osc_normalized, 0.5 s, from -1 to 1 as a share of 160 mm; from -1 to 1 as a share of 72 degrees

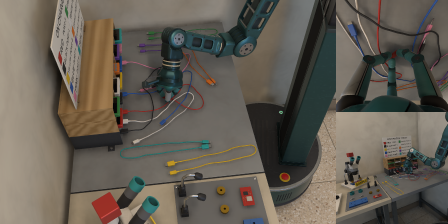R 433 211 35, 14 -9 -99, 7 -99 10, 11, tips 0 -10 153, 18 10 156, -10 6 153. Base. Camera 245 1081 1058, 13 -61 -78, -99 -14 -6

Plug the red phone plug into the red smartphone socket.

[0.111, 0.209, 0.326, 0.041, -0.232, 0.115, 1.00, 0.000, 0.032, -0.027, 0.000, 0.000, 0.000, 0.000, 0.000, 0.000, 0.000, 0.000, 0.000]
